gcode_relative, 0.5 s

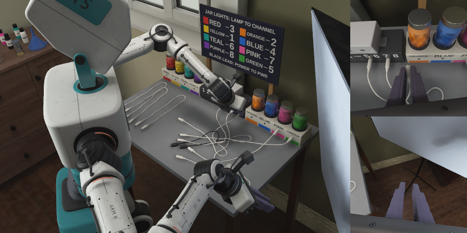R 471 -350 952, 65 0 -76, 0 -100 0, 17. L 618 170 864, 48 35 -80, 60 -80 0, 10. Base. Camera 120 -908 1801, 16 77 -62, 96 -27 -9

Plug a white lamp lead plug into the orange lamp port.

T2 G91 G1 X23.8 Y-11.7 Z-34.4 A1.5 B-0.9 C-6.1 S0.4
